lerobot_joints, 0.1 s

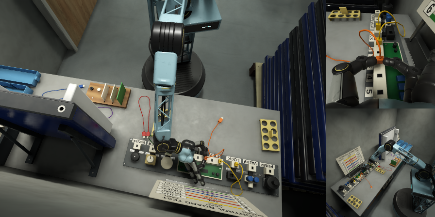R joints 17 63 1 81 -105 -59 131, 892 4 70, 34 77 -54, 91 -40 1, 13, tips 0 -21 157, 30 126 155, 0 15 159, -30 123 159. Torso joints 465. Base. Camera 993 -209 1140, -36 3 -93, 15 99 -3
{"j1.pos": 16.5, "j2.pos": 63.4, "j3.pos": 1.0, "j4.pos": 81.3, "j5.pos": -105.0, "j6.pos": -59.0, "j7.pos": 131.3, "grip.pos": 9, "thumb_x.pos": 0.0, "thumb_y.pos": -21.1, "thumb_z.pos": 157.3, "index_x.pos": 30.3, "index_y.pos": 126.0, "index_z.pos": 155.4, "middle_x.pos": 0.0, "middle_y.pos": 15.2, "middle_z.pos": 159.3, "ring_x.pos": -30.3, "ring_y.pos": 122.7, "ring_z.pos": 158.8, "t1.pos": 464.7, "forward.pos": 0.0, "left.pos": 0.0, "turn_left.pos": 0.0}

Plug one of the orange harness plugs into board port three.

{"j1.pos": 16.6, "j2.pos": 64.5, "j3.pos": 1.2, "j4.pos": 80.7, "j5.pos": -104.7, "j6.pos": -59.1, "j7.pos": 130.8, "grip.pos": 0, "thumb_x.pos": 0.0, "thumb_y.pos": -3.5, "thumb_z.pos": 147.2, "index_x.pos": 30.3, "index_y.pos": 126.0, "index_z.pos": 155.5, "middle_x.pos": 0.0, "middle_y.pos": -12.5, "middle_z.pos": 141.2, "ring_x.pos": -30.3, "ring_y.pos": 127.2, "ring_z.pos": 154.1, "t1.pos": 464.2, "forward.pos": 0.0, "left.pos": 0.0, "turn_left.pos": 0.0}
